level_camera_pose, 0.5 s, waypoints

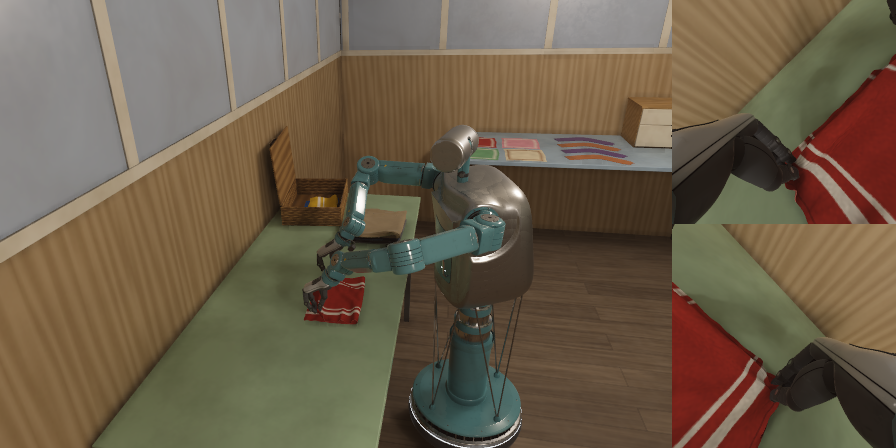R -66 998 1673, 0 100 0, -99 0 13, 0, tips 15 38 125, 22 52 126, 6 51 126. L -102 998 1429, 0 100 0, 98 0 -18, 0, tips 15 -35 124, 21 -48 125, 4 -47 126. Base. Camera 1040, -1 43 90, 100 3 0
R484749668500600500401500513000t500500500i500500500m500500500 L475750607500600500598500482000t500500500i500500500m500500500 B500500500

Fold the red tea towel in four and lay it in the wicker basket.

R482751669500600500401500513000t506539479i496473486m499487493 L472752608500600500598500482000t505461480i497523487m502513491
